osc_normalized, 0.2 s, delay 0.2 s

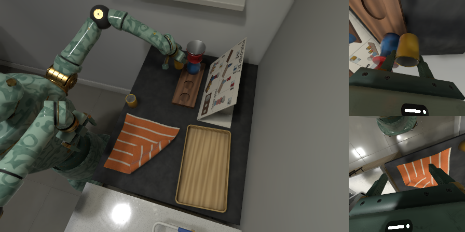R 345 53 205, 0 0 -100, 0 100 0, 110. L 526 641 127, 14 47 -87, -95 31 1, 54. Base. Camera 791 -39 925, -18 39 -90, 92 38 -2

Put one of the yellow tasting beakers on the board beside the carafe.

[0.000, 0.000, 0.000, 0.000, 0.000, 0.000, -1.00, 0.195, -0.148, -0.082, 0.007, 0.000, -0.128, 0.07, 0.000, 0.000, 0.000]
